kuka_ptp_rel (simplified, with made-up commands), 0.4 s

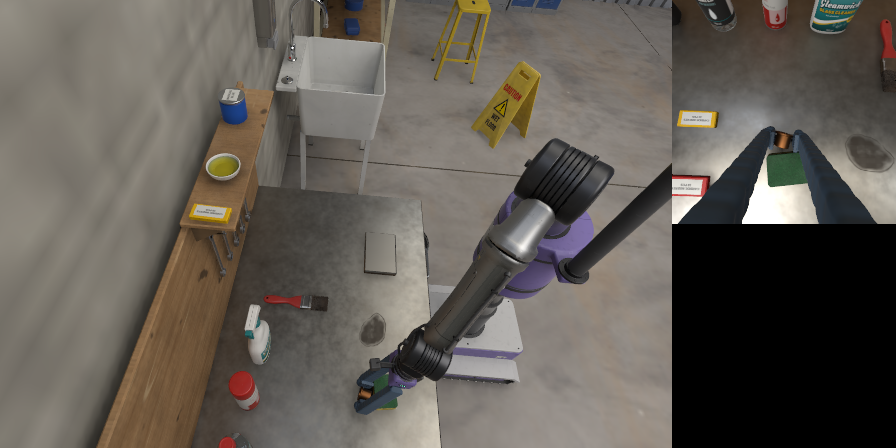R joints -50 50 97 -21 28 -107, 588 564 28, 21 -1 -98, -8 -100 0, 41. Torso joints 278. Camera 722 859 1245, 0 -60 -80, -100 -7 6

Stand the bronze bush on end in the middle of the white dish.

PTP_REL {A1 2.53, A2 -2.03, A3 -0.84, A4 8.40, A5 1.58, A6 -6.77}
GRIP(26.9)
